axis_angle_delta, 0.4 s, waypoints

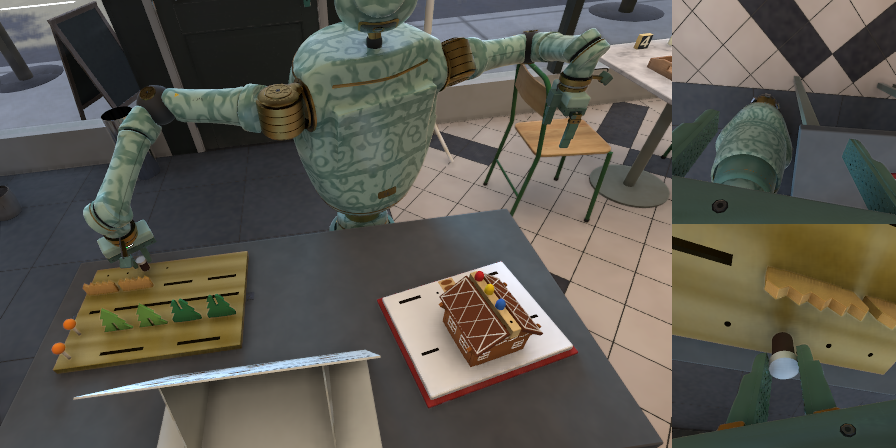R 28 -673 43, -26 -4 -97, 17 -99 0, 24. L 298 433 200, 0 0 -100, 88 -48 0, 110. Base. Camera 869 -467 763, -67 28 -69, 45 89 -7

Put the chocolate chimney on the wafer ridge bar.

right position: 2.5 2.3 3.9; rotation: 0.20 -0.22 0.95 6.5; gripper: 2.1
left position: 0.0 0.0 0.0
base: 0.0 0.0 0.0
